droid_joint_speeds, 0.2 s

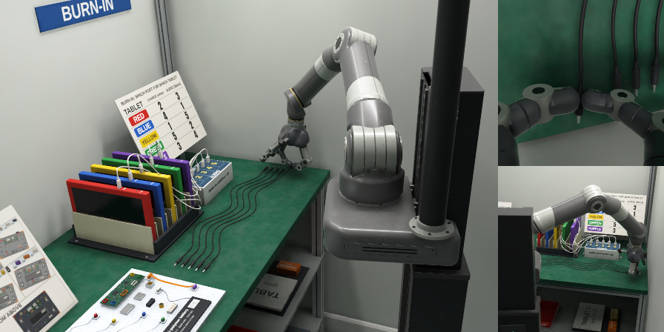R joints 85 60 27 77 -41 51 -38, 324 -632 31, 10 -7 -99, 88 -46 12, 1, tips 0 -14 158, 30 116 164, 0 10 160, -30 114 165. Torso joints 784. Base. Camera 108 1139 854, 19 -89 -41, -98 -18 -6

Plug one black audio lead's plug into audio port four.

[0.00, -0.01, 0.01, -0.01, 0.00, 0.02, -0.01, 1.00, 0.000, 0.011, -0.004, 0.000, 0.009, -0.002, 0.000, -0.010, -0.004, 0.000, -0.009, 0.006, 0.001, 0.000, 0.000, 0.00]
